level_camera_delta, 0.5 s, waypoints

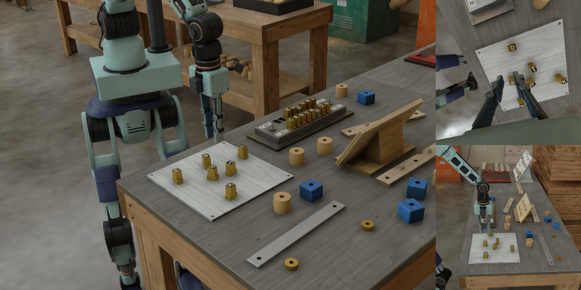R -53 611 1220, 1 100 0, 58 0 -81, 27. Base. Camera 704, -3 47 88, 100 7 0

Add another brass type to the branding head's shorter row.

R402518410499502500500 B500500500
